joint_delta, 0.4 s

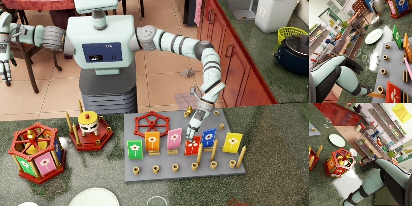R joints 146 117 -93 129 -113 104 -170, 387 -339 354, 0 0 -100, 100 0 0, 81, tips 13 -10 103, 18 89 104, 3 90 105. L joints 85 77 -62 69 131 -73 -7, 641 369 198, 0 0 -100, -80 59 0, 44, tips 13 -11 105, 18 -68 106, 3 -68 106. Torso joints 175. Base. Camera 1349 159 1036, -73 6 -68, 8 100 0

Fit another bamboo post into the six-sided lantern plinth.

R500501500500500501499500 L480471518395525474417501t500499500i500500500m500500500 B500500500
